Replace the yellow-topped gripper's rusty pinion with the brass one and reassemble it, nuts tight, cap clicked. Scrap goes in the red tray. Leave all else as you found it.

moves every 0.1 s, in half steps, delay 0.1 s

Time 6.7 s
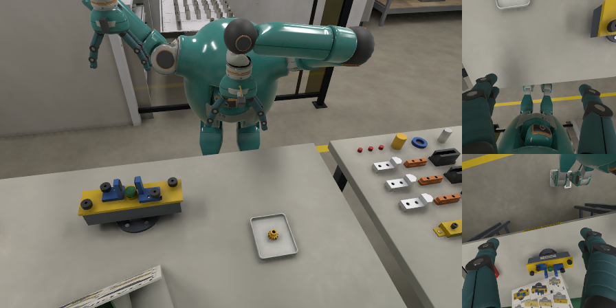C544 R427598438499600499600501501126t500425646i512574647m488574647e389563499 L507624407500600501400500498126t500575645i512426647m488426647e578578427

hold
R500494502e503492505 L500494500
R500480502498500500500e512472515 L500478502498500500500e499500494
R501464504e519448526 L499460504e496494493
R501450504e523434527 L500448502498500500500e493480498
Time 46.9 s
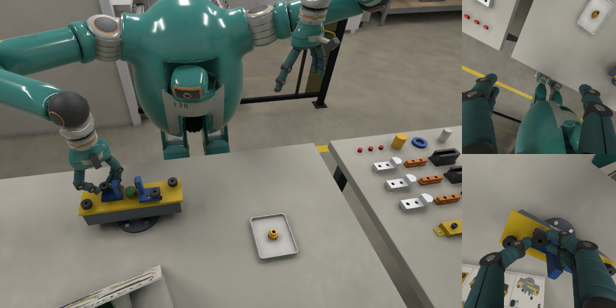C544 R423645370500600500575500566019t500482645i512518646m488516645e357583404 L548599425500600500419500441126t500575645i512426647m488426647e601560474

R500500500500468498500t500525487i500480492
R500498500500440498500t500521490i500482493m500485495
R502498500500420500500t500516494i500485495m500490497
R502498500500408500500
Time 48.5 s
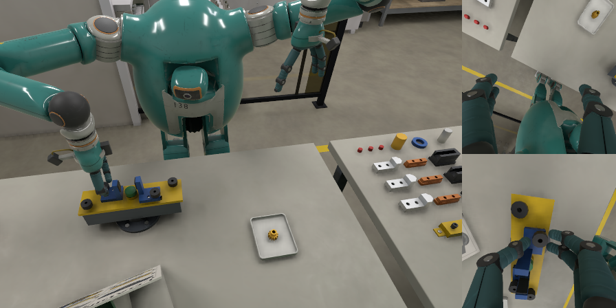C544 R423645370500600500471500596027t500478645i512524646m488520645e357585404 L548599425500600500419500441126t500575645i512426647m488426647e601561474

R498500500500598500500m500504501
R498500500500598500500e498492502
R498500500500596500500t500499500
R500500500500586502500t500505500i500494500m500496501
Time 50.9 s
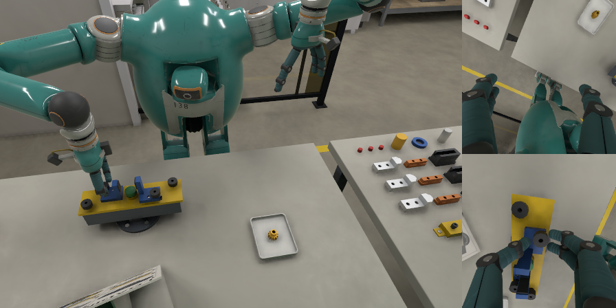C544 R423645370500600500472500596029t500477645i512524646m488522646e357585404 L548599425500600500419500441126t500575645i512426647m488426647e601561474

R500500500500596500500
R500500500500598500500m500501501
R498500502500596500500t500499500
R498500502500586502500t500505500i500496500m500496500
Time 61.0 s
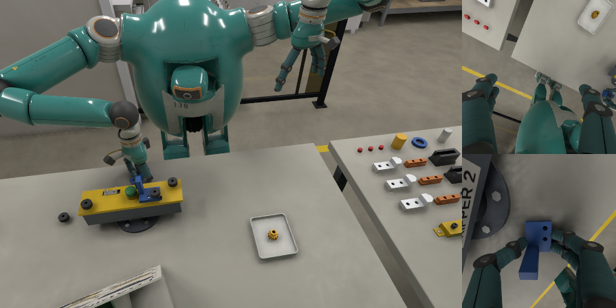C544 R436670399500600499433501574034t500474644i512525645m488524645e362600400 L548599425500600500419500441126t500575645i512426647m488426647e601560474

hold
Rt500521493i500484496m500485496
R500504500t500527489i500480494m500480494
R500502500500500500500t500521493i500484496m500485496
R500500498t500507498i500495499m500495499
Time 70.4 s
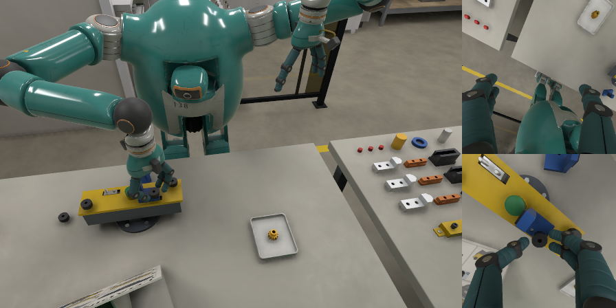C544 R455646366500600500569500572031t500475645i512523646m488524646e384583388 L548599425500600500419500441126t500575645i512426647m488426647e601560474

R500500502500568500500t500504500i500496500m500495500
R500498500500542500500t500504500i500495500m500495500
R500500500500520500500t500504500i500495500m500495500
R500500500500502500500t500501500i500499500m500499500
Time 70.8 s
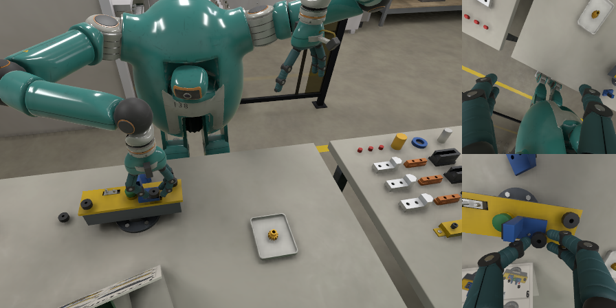C544 R455646366500600500594500535024t500479645i512520647m488519647e384583388 L548599425500600500419500441126t500575645i512426647m488426647e601560474

R500500500500472500500t500507497i500496498m500496498
R502500500500444500500t500516493i500489495m500489495
R502500500500422498500t500525488i500482492m500482492
R502498498500406498500t500525488i500481492m500482493
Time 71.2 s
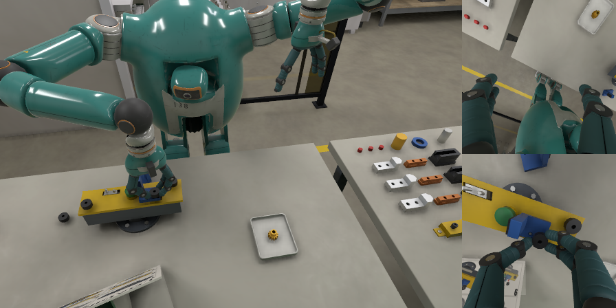C544 R455646366500600500581500559017t500483644i512517645m488516645e384583388 L548599425500600500419500441126t500575645i512426647m488426647e601560474

R500498498500400500500i500480492m500481493
R502498500500398500500t500524488i500479492m500481492e502496500
R502498500500400500500
R502498500500410500500t500518492i500484494m500485494
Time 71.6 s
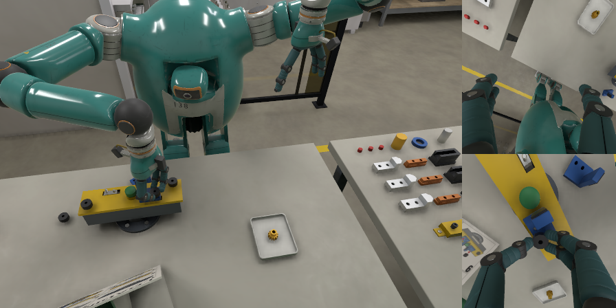C544 R455646366500600500520500598015t500484644i512517646m488515645e384584388 L548599425500600500419500441126t500575645i512426647m488426647e601560474

R500500500500436500500t500506497i500495498m500495498
R500500500500462500500t500499500i500501500m500501500
R500500500500482500500t500498500i500502500m500502500
R500500500500500500500t500498500i500503500m500503500
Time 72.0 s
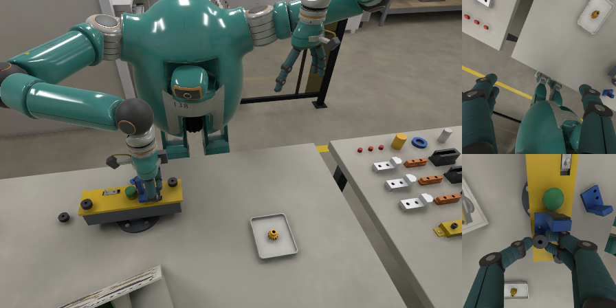C544 R455646366500600500478500598019t500482644i512518646m488517646e384585388 L548599425500600500419500441126t500575645i512426647m488426647e601560474

R500500500500524500500t500497500i500503500m500504500
R498500500500548500500
R498500500498574500500t500498500i500502500m500504500
R498500500498592500500t500497500i500502500
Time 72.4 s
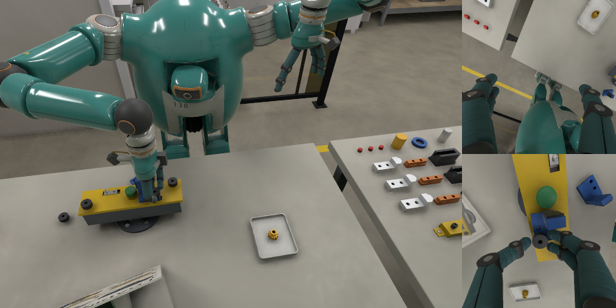C544 R455646366500600500502500600025t500479644i512521646m488521646e384584388 L548599425500600500419500441126t500575645i512426647m488426647e601560474

R498500500500600500500t500497501i500502500m500503501
R498500500502602500500t500497501
R500500500500600500500i500502501e500490500
R500500502500592500500t500503500i500497500m500497500
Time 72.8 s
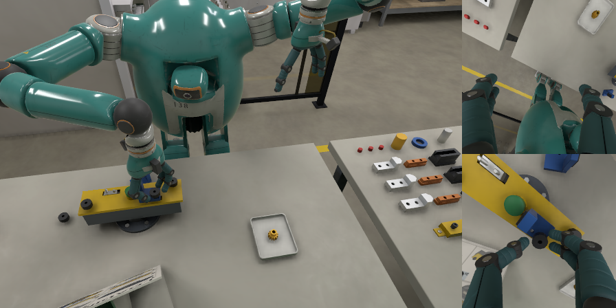C544 R455646366500600500569500572031t500475645i512523646m488524646e384584388 L548599425500600500419500441126t500575645i512426647m488426647e601560474

R500500502500570500500t500504500i500496500m500495500
R500498500500544500500t500504500i500495500
R500500500500520500500t500504500i500496500m500496500
Rt500499500i500501500m500499500
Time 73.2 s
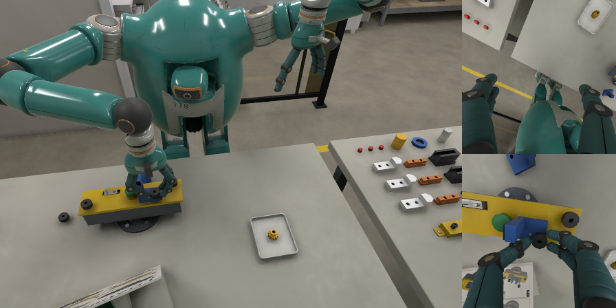C544 R455646366500600500594500535023t500479645i512520646m488520646e384583388 L548599425500600500419500441126t500575645i512426647m488426647e601561474

Rt500507498i500495499m500495499
R500500500500500500500t500517493i500488495m500487495
Rt500527488i500479492m500480492
Rt500526487i500479491m500480491
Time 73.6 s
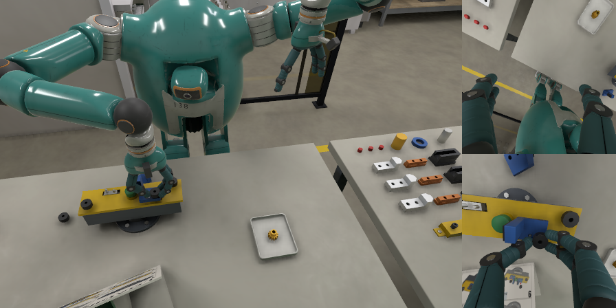C544 R455646366500600500594500534017t500483644i512517646m488516646e384583388 L548599425500600500419500441126t500575645i512426647m488426647e601561474

hold
R500498500500490500500t500522489i500481493m500483493
R500498500500466500500t500521490i500482493m500484494
R500498500500438500500t500519491i500483494m500485494
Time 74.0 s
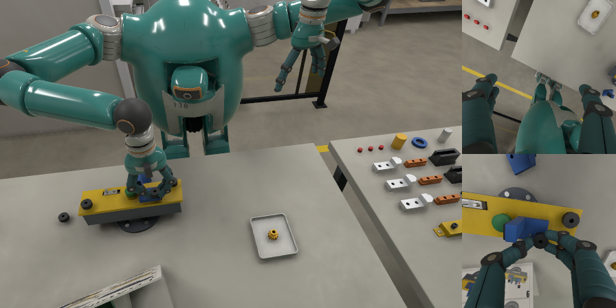C544 R455646366500600500592500540015t500484644i512517646m488515645e384583388 L548599425500600500419500441126t500575645i512426647m488426647e601561474

R502498500500414500500t500513495i500488496m500490497
R502498498500400500500t500512495
R502500498500396500500i500488496m500491497
R500500500500398500500m500490496
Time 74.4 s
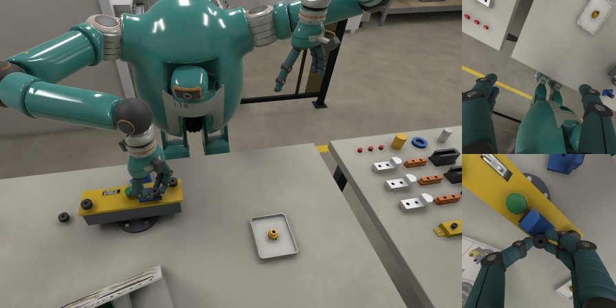C544 R455646366500600500549500587016t500483644i512517646m488516646e384584388 L548599425500600500419500441126t500575645i512426647m488426647e601561474

R500498500500402500500t500514494i500487495m500489496e502496500
R500498500500414500500t500509497i500492498m500493498
R500498500500442500500t500501500i500499500m500499500
R502500500500470500500t500499500i500501500m500501500
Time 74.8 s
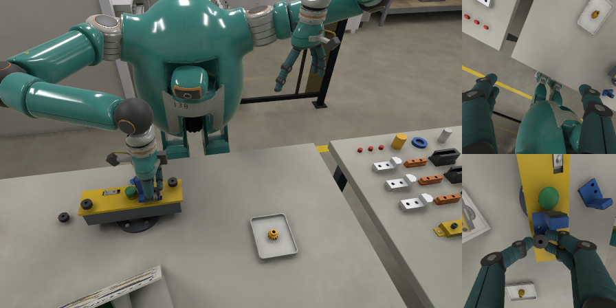C544 R455646366500600500485500599017t500483645i512518646m488516646e384584388 L548599425500600500419500441126t500575645i512426647m488426647e601560474

R500500500500488500500t500498500i500502500m500502500
R500500500500506500500t500497499i500503499m500503499
R500500500500530500500t500495500i500505500m500506500
R500500500500556500500t500495500i500506500m500507500
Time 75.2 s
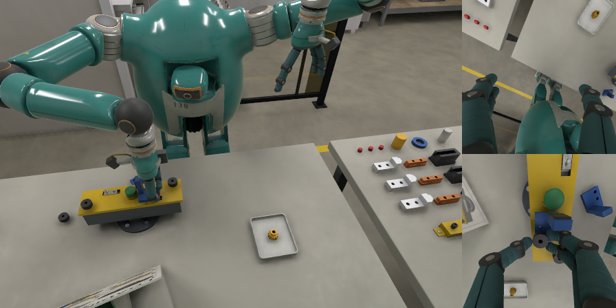C544 R455646366500600500482500598023t500480645i512521646m488519646e384584388 L548599425500600500419500441126t500575645i512426647m488426647e601560474

R498500500500582500500t500496501i500503501
R498500500500598500500i500501500
R498500500500604500500m500501500
R498500502500602502500t500499500
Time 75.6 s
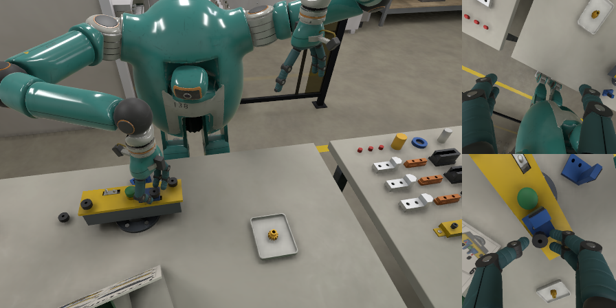C544 R455646366501600500543500590032t500475645i512525647m488525646e384584388 L548599425500600500419500441126t500575645i512426647m488426647e601561474

R498500502500598502500
R500500500500586500500t500505500i500496500m500496500
R500500500500562500500t500505500e498490500
R500500500500536500500i500496500m500496500
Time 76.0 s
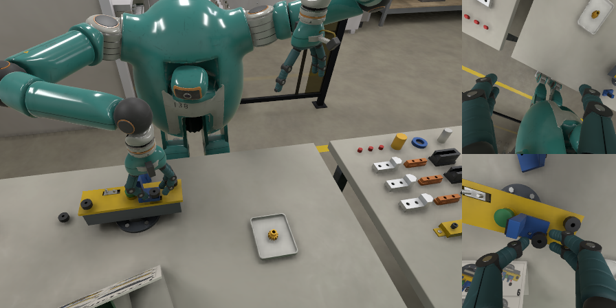C544 R455646366500600500590500544029t500477645i512523646m488523646e384584388 L548599425500600500419500441126t500575645i512426647m488426647e601561474

R500500500500514500500t500504500i500496500m500496500
R500498500500492500500i500496500m500496500
R500500500500464500500t500501500i500499500m500499500
R502500500500438500500t500506498i500497499m500497499
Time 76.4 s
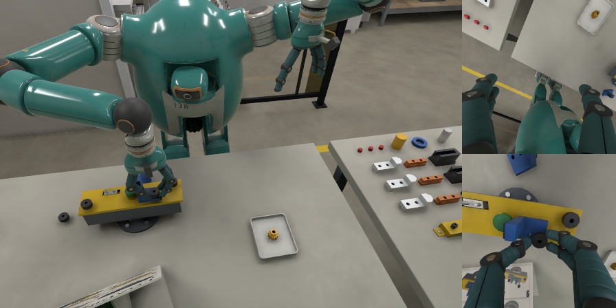C544 R455646366500600500592500540021t500481646i512518646m488518646e384583388 L548599425500600500419500441126t500575645i512426647m488426647e601561474

R502500500500416500500t500515493i500490496m500490496
R502500500500402500500t500517493i500488496m500489496
R502500498500396498500i500487496m500488496
R502498498500398498500t500517493i500486495m500486495
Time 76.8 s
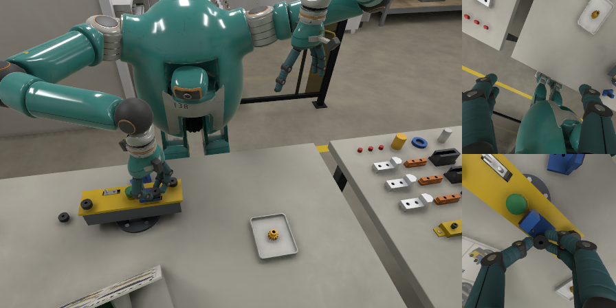C544 R455646366500600500549500587016t500484644i512517646m488517646e384584388 L548599425500600500419500441126t500575645i512426647m488426647e601561474

R502498500500402500500t500519491i500485494m500484494
R502498500500416500500t500512495i500491497m500491497
R500500500500442500500t500502500i500499500m500499500e502494502
R500500500500468500500t500499500i500501500m500501500
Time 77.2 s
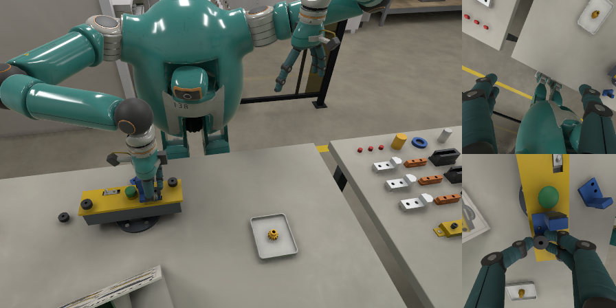C544 R456646366500600500485500599016t500484644i512517646m488517646e384585387 L548599425500600500419500441126t500575645i512426647m488426647e601561474

Rt500497500i500503500m500503500
R500502502500506500500t500497500i500503500m500503500
R500500500500530500500t500495500i500505500m500505500
R498498500500556500500t500495500
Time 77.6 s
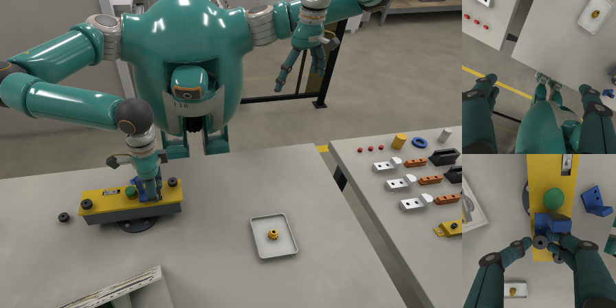C544 R456646366500600500481500598023t500480645i512520646m488521646e384584388 L548599425500600500419500441126t500575645i512426647m488426647e601560474

R498498500500582500500t500496500i500503500
R498500500500598500500i500502500
R498502500500604502500
R498500500500604502500t500499500
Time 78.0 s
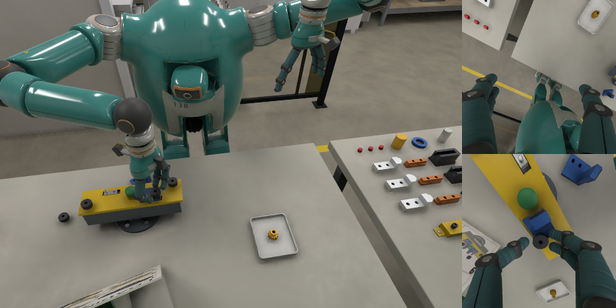C544 R455646366501600500543500590031t500475645i512524646m488524646e384584388 L548599425500600500419500441126t500575645i512426647m488426647e601560474

R500500500500598500500
R500500500500586500500t500504500i500496500m500497500
R498500502500562500500
R500500502500536500500i500496500m500497500
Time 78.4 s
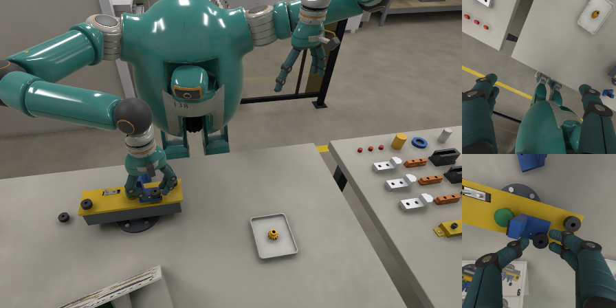C544 R455646366500600500590500544029t500477645i512522646m488523646e384584388 L548599425500600500419500441126t500575645i512426647m488426647e601560474

R500500500t500504500i500496500m500497500
R500500500500492500500t500504501i500496501m500497501
R500500498500464500500m500497501
R500500498500438500500t500502499i500498499m500499500
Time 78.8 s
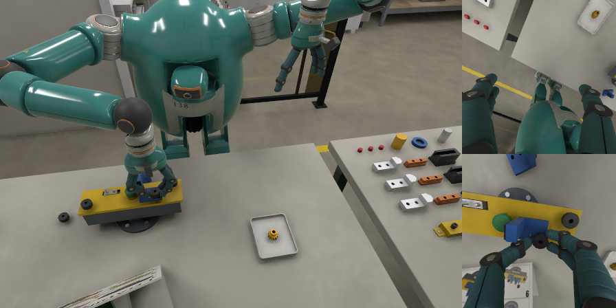C544 R455646366500600500592500540021t500481646i512519647m488519646e384583388 L548599425500600500419500441126t500575645i512426647m488426647e601560474

R500500500500416500500t500510495i500491496m500493497e502496500
R502500500500402500500t500513494i500488495m500491496
R502498498500396500500t500511495i500490496m500493497
R502498500500398500500t500514495i500487496m500491497
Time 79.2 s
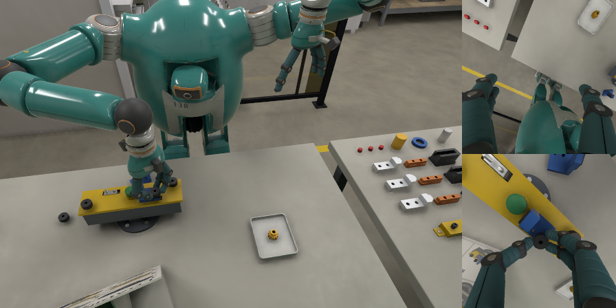C544 R455646366500600500549500587017t500484644i512518646m488517646e384583388 L548599425500600500419500441126t500575645i512426647m488426647e601560474

R502498500500402498500t500517493i500485495m500488496
R502498500500414498500t500510496i500491497m500493498
R500498500500442500500t500501499i500499499m500499499
R500500500500470500500t500498500i500501500m500501500
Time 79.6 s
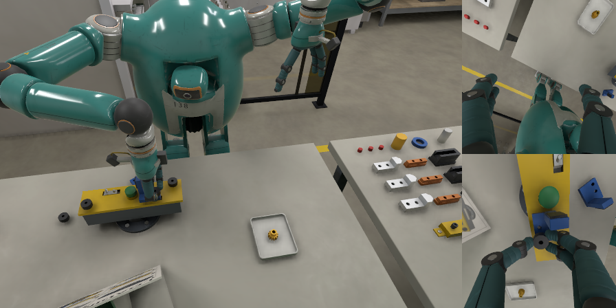C544 R455646366501600500485500599017t500484644i512518646m488517646e384585388 L548599425500600500419500441126t500575645i512426647m488426647e601560474

R500500500500488500500t500497500i500503500m500503500
R500500500500506500500t500497500i500503500m500504500
R500498500500532500500t500496500i500504500m500504500
R500500500500556500500t500496500
